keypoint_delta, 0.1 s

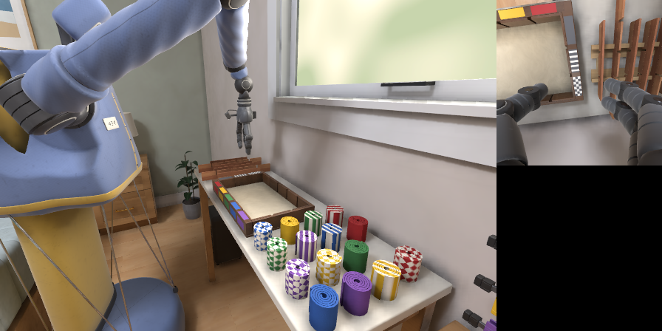R -21 249 1038, -1 100 3, -21 -3 98, 84, tips 0 -60 177, 15 47 178, -15 47 178. Base. Camera 434, -1 31 95, 100 3 0

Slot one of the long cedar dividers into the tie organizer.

R485518520497501522501500483t500510500i500488500m500488500 B500500500
